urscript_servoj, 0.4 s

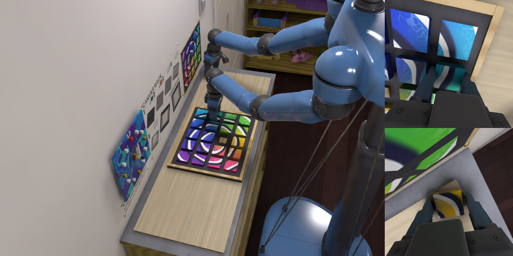R joints 27 47 35 1 -74 -7, 643 -499 26, 13 -5 -99, -35 -94 0, 67. L joints -41 44 43 0 -87 41, 530 -169 36, 0 1 -100, 0 -100 -1, 50. Torso joints 737. Base. Camera 162 1114 1299, 25 -66 -71, -95 -30 -6
servoj([0.4721, 0.8167, 0.6107, 0.0176, -1.2863, -0.1195]) # right
rq_move(72) # right
servoj([-0.7098, 0.7633, 0.7517, -0.0045, -1.5172, 0.7132]) # left
rq_move(118) # left
set_torso([0.737])
set_base([0.000, 0.000, 0.0000])

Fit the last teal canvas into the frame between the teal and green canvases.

servoj([0.4720, 0.8238, 0.5921, 0.0176, -1.2757, -0.1197]) # right
rq_move(123) # right
servoj([-0.7085, 0.7594, 0.7534, -0.0018, -1.5095, 0.7119]) # left
rq_move(77) # left
set_base([0.000, 0.000, -0.0002])
